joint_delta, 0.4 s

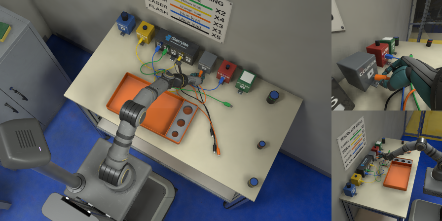R joints -5 47 -4 85 94 -34 -3, 679 -78 43, 72 5 -69, 6 -100 0, 3, tips 12 28 104, 16 50 105, 5 38 52. Torso joints 533. Base. Camera -31 -352 1619, 28 20 -94, 50 -87 -3

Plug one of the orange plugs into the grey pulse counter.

R500504500496499500501497t505507498i499490496m500500500 B500500500
